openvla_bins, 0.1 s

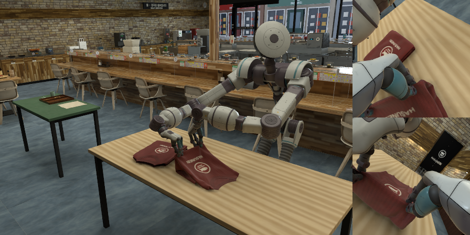R 23 228 1880, 28 96 4, 63 -15 -76, 0, tips 21 43 154, 31 63 155, 5 62 154. L 154 186 2001, 29 96 4, 63 -16 -76, 1, tips 22 -43 154, 30 -64 155, 9 -64 155. Base. Camera 909, -4 -95 -30

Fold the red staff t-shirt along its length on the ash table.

126 130 131 125 128 127 0 128 128 128 128 128 128 128 128 128 126 130 131 126 129 127 0 128 128 128 128 128 128 128 128 128 128 128 128
